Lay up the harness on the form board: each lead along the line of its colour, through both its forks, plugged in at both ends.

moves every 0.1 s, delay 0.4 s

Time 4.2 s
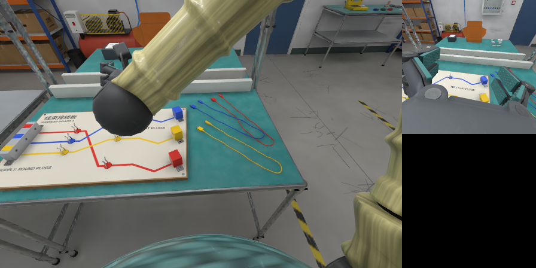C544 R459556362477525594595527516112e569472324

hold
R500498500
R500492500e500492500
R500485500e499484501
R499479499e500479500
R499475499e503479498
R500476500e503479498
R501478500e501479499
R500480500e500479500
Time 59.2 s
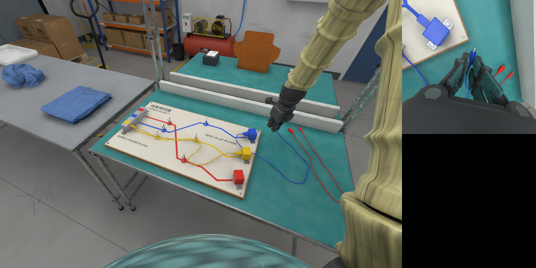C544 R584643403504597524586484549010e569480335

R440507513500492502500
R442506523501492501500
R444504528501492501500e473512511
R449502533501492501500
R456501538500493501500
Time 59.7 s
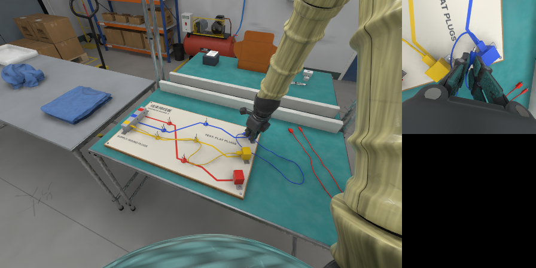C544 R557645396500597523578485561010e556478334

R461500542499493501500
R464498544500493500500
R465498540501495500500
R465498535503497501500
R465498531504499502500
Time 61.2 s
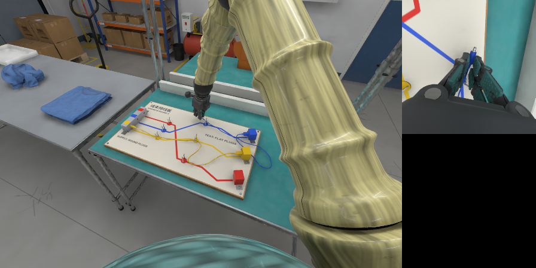C544 R497654441492595529560482578010e520505350

R452487473503464491500e488489488
R452489475503470493500e488492489
R452489479502477496500e487495490
R452491484500486499500e484499491
R454493488e481502492
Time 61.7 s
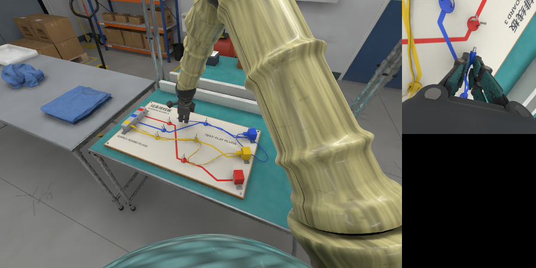C544 R474651429489595528503472596010e514501345

R456498490499499502500
R459502491
R470510493500500502500
R483518496
R491522500499503502500
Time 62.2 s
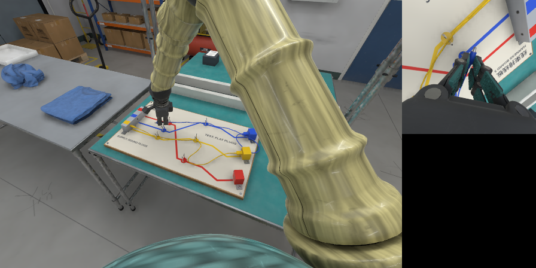C544 R449647420485595526481471594010e503501340

R492521504497508502500e494519510
R490514511492520502500e494522511
R489506519488532503500e492525511
R488501522486534501500e493528512
R486499522487530499500e491531512
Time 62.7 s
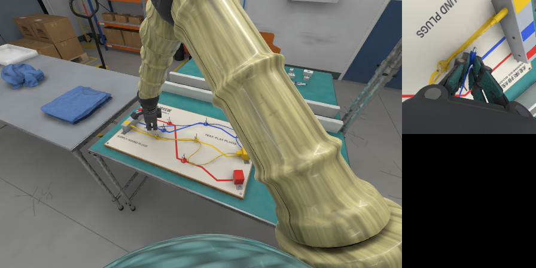C544 R438656419484596524487473595010e496510342

R482497519490519497500e494533514
R479495516492507496500e498534515
R483495512494501497500
R489497508496499498500
R494498503
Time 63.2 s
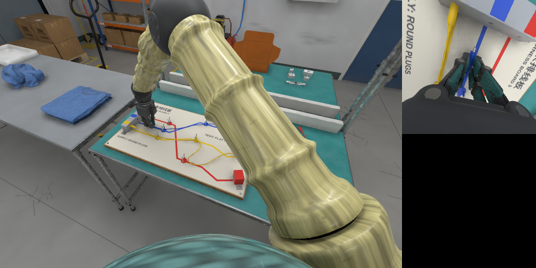C544 R431657430494600508538495592010e492526349

R498499501500500500500
hold
hold
R499500501
R497499501
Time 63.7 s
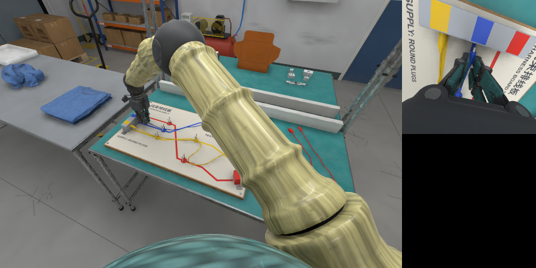C544 R425655433498600501538500592010e490535352

R496499501
R497499501
R496500501
R495500502
R494499503
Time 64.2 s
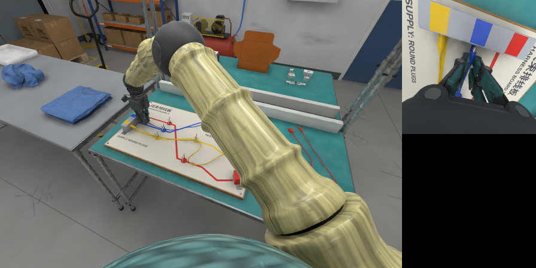C544 R424655434498600501539500592010e490536352

R494499503500500501500
R493499504
R492499504
R492499503
hold
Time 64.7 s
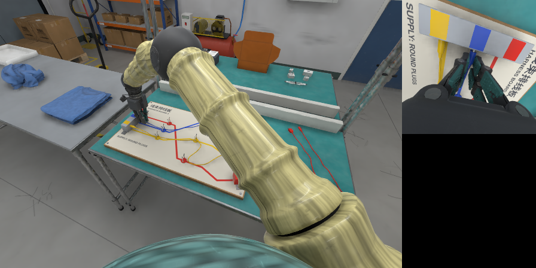C544 R422656435498600501538500592010e489538352

R498499501
R500499500
hold
R501499500
hold
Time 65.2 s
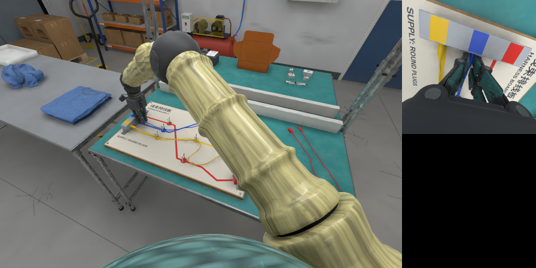C544 R421656435498600500538500592010e488540352

hold
R500499500500500500513
hold
hold
hold
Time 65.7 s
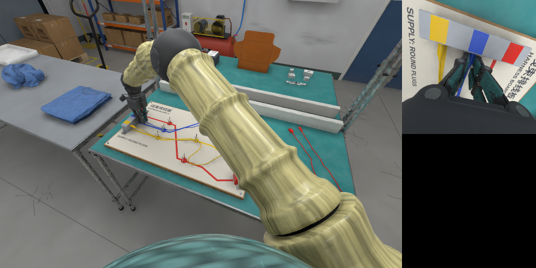C544 R422656435498600501538500592010e489539352

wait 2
R500491500500500500512
R503480499501500500500
R514469499504502502500
R529464498507504504500
R545471497511507506500e529438486
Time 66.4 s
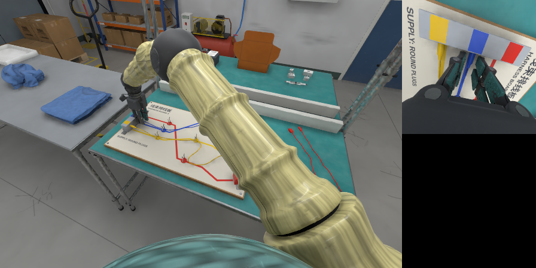C544 R422655435498600501538500592023e489539352

R555484496513509507500
R560492496512509507500
R562494496510509506500
R563495496507509505500
R564496496504509503500e534475496
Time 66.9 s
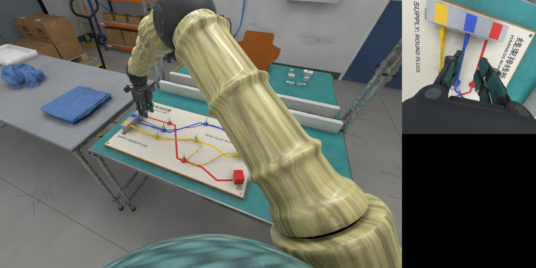C544 R434641435492599512544492589035e497517347

R564498495502509502500e528480496
R564499495501510501500e523483495
R563499495500510500500e523486496
R563500495499509499500e521489497
R564500496498509499500
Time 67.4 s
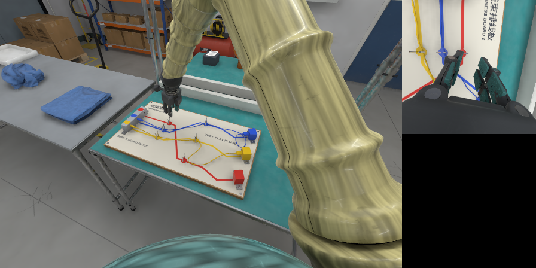C544 R471638432485594532562484577035e517494340

R564500496499510499500
R563500495499510499500
R563500494499509499500
R564500495499509499500
R564500496499510500500
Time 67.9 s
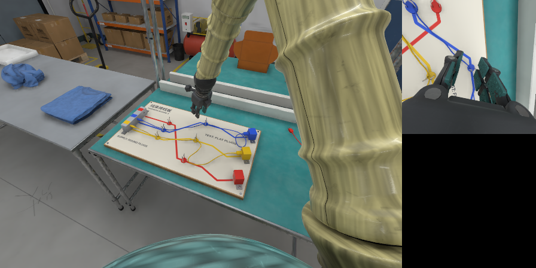C544 R507637430490594533575485565035e532487339

R563500496500510500500e533496500
R563499495500510499500e531497499
R563500494499509499500e530498498
R563500495499509499500e530499499
R564500496499510499500e531500499
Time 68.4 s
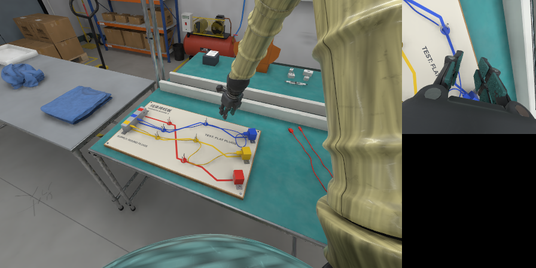C544 R538638427496594533584485552035e546484339

R564501495498510500500
R563502494496509501500
R563503495493509501500
R563505495490510502500
R562508495487509503500e532518508
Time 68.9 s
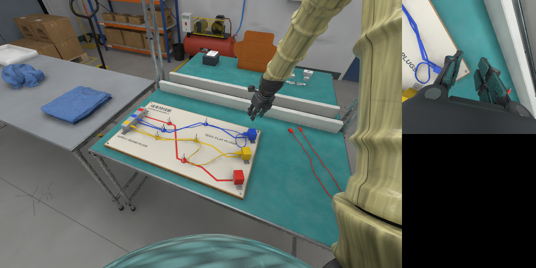C544 R574638424502595533592485536035e565483338

R560511494485509503500e532524511
R556516494485509503500e527529516
R538526497489506502500
R518535499495503501500
R506530499
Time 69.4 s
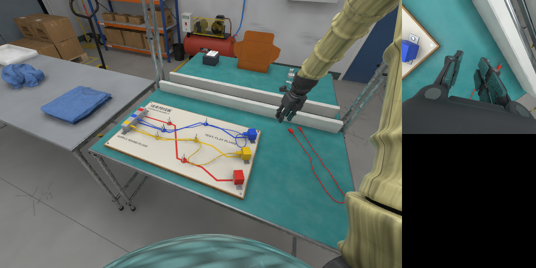C544 R612641421502599514598495519035e589492341

R500519499500500499500
R498508499
R498502500
hold
hold
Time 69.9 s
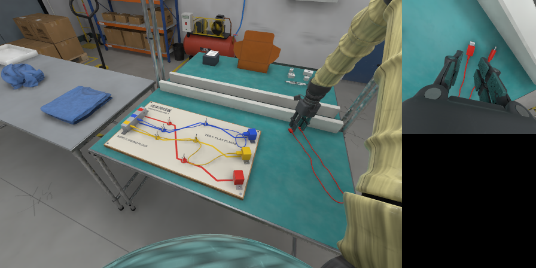C544 R626656420500600500599500512035e594506349

hold
R499504501500499500495
R498509501500498500500
R498515501500498500500
R499517501500498500500
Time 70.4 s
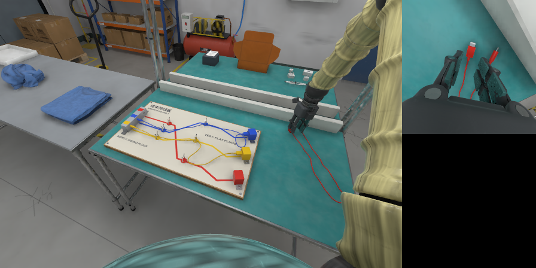C544 R626657420500600500599500512035e594506350

R499513501
R499508500
hold
R500501499
R500501499500500500469
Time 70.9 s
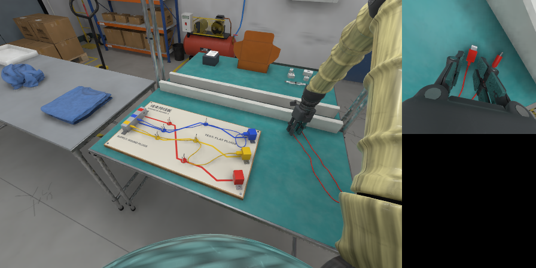C544 R626664420500600500599500515030e595511353

hold
hold
hold
hold
R500500500
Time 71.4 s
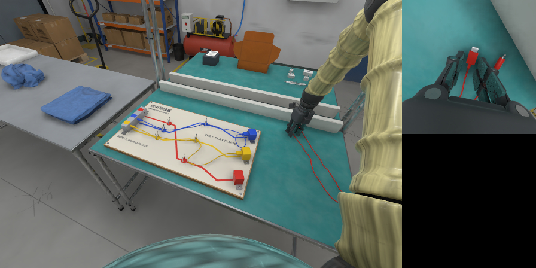C544 R626665420500600500599500515018e595512353

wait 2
R500491500
R499480500501499500500e502486490
R496463497501496500500e501473482
R491453492501489500500e497464476
R480461485503474498500e500463472
R469478477504459497500e506468471
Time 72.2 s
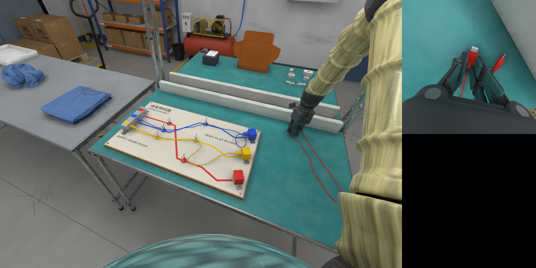C544 R626663420500600500599500515016e595509351

R464490473505453496500e507473473
R464494473505452495500e507478476
R464495473504452494500e503481480
R463495474503453493500e498483483
R463497473503453492500e493484486
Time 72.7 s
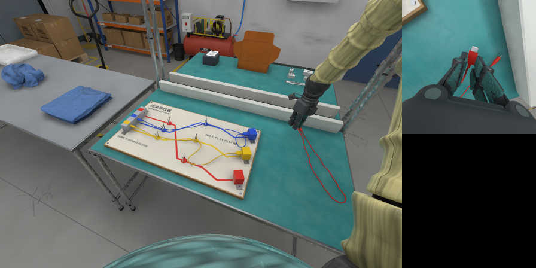C544 R618646414501600505586496551016e596493340

R463497473502452492500e489485489
R463497473501452492500e487486491
R463499472499453491500e485489493
R463500472498453491500e485490494
R464500472498452492500e487492495
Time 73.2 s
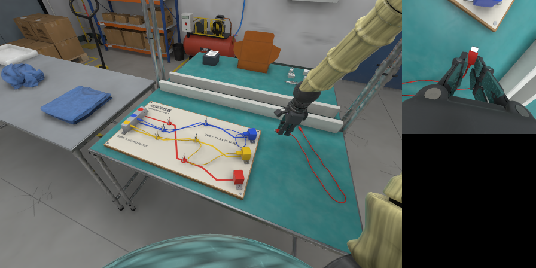C544 R596643398504599517501483599016e593481328

R464500472497452493500e492494496
R464502472496453493500e499497497
R463503472495453494500e509501498
R464503473494452494500e517505499
R464502473495452495500e523508501
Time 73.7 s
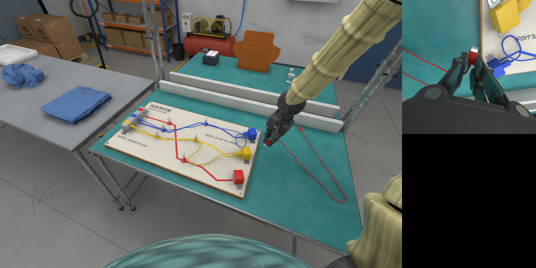C544 R576643383503598518420492559016e584475325

R463502473495453497500e525511504
R462503477495453497500e522514509
R461503482495452497500e519519513
R459503488496452498500e513521517
R457503493496452498500e508523521
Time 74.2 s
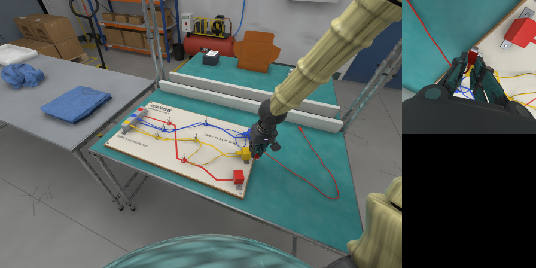C544 R556644367501599511404504471016e589477326

R456504497496452499500e501525525
R458508498496455499500e494525527
R472518492498470500500e485520524
R488525485499487501500e479513518
R498518477e481503509
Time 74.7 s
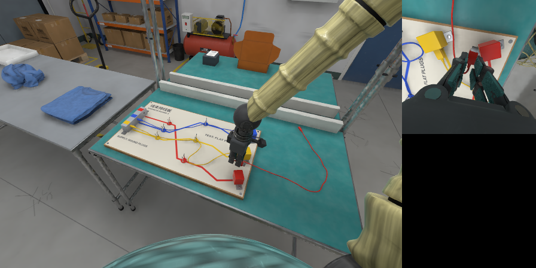C544 R533646360501600503466503406016e593488336

R501508473e484495501
R502503477e489494498
R501501485e494497499
R500500494e498499500
Re499500500
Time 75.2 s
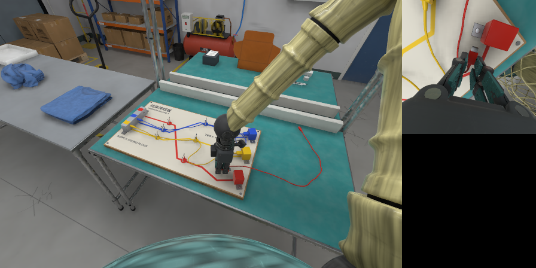C544 R524655352501600500503499400016e584493343

hold
hold
R500500500
hold
hold
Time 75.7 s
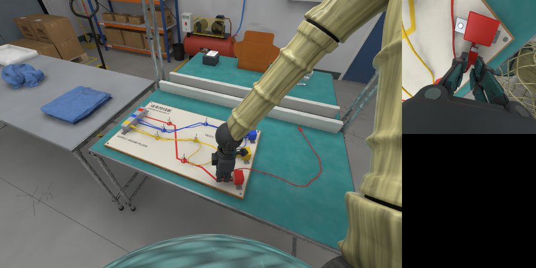C544 R524655347501600500502500400016e582492343

hold
R501500500500498500500
R503500500500497500500
R503500500501497500500
R502500500
R500500500500500499500
hold
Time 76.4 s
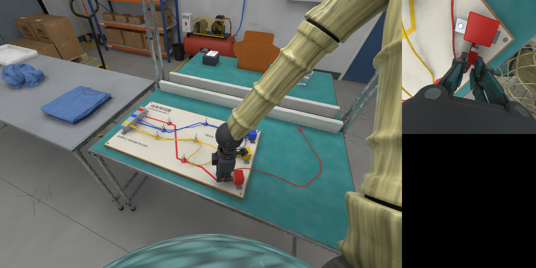C544 R525655347501600499504499400016e583492343

hold
hold
hold
hold
hold
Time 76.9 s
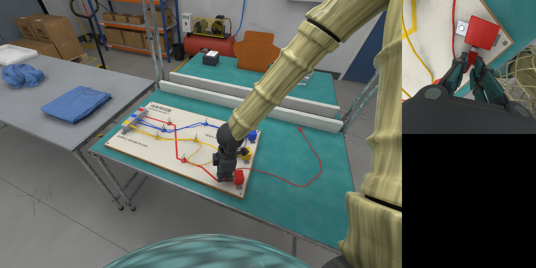C544 R525655347501600500506500400016e582492343

R501500499
R502499499
R504499500
R505500500e509502499
R506500500e509502499
R507500500
R508500500
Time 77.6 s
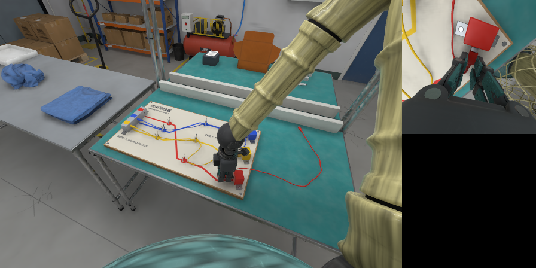C544 R526655347501600500506500400016e583491343

R508501500
hold
hold
R502501500
R499500499
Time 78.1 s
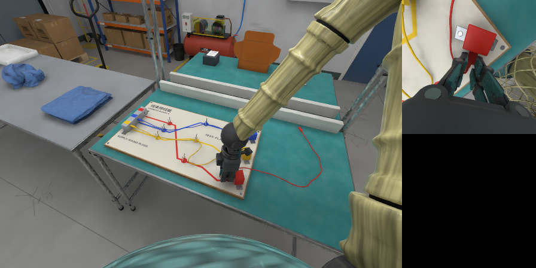C544 R529655347500600500506500400016e586492342

hold
R499500499
hold
R499500499
R499500499500500500513
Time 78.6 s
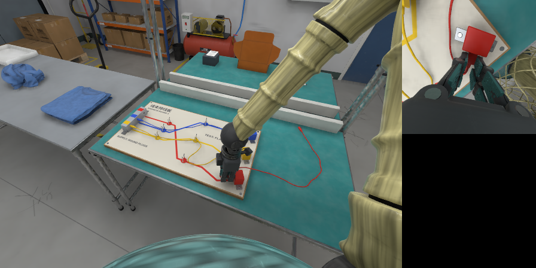C544 R528655347501600500506500400016e585492342

hold
R499500500
hold
R500500500
hold
hold
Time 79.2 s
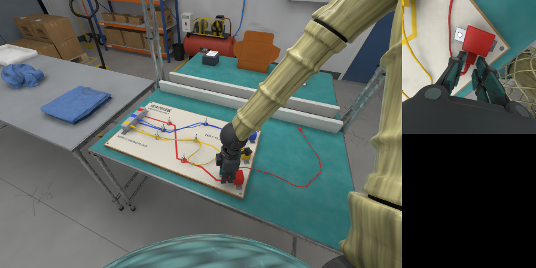C544 R528655347501600500506500400029e585492342

R500491500500500500507
R501481501500502500500
R510471506502512501500e525483474
R520466513503523501500e531479465
R530474520505535502500e523479466
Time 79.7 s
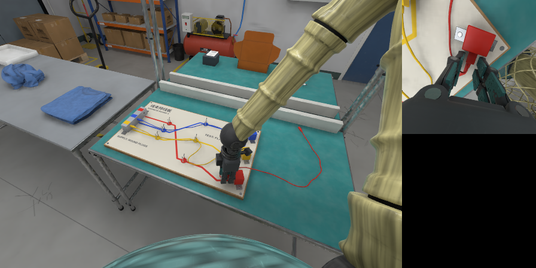C544 R528655347501600500506500400029e585492342

R536487525506544502500e511481473
R539493527506547503500e503484479
R540494528506548504500e499485482
R541495528506548505500e495487485
R541496528506548506500e492489489
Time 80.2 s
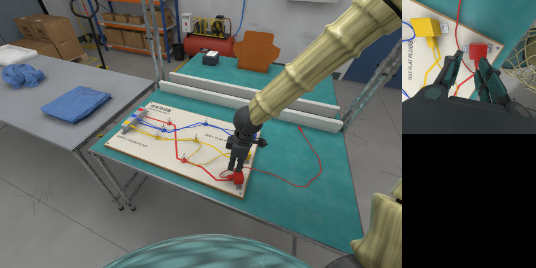C544 R540640356500600507456507410036e598480325

R540497529505548506500e490491493
R540498528505547506500e488493497
R541498528505547507500e486494500
R541498528505548508500e485496504
R541499528505547508500e486499506
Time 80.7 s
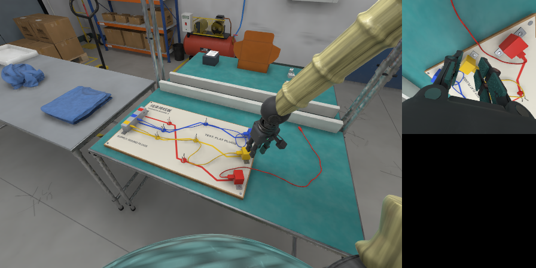C544 R563638371501598517402504481036e598474318

R541499528505547508500e488501508
R541499528505547509500e493503509
R540500528506547510500e497506510
R541501527505547510500e505509509
R541501527504546510500e512511508
